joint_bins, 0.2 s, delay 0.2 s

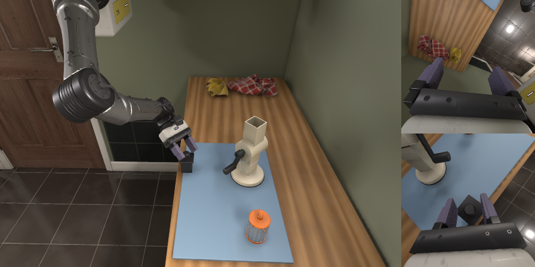R joints 31 65 -89 117 -9 -86 -53, 354 -417 95, 56 -55 -62, -70 -71 0, 48. L joints 94 16 -66 92 -82 106 5, 495 2 560, -2 -15 -99, -96 -28 7, 94. Torso joints 546. Camera 412 -1063 679, -1 79 -61, 100 2 0

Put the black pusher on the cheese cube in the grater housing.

128 128 128 128 128 128 128 0 128 128 128 128 128 128 128 255 128
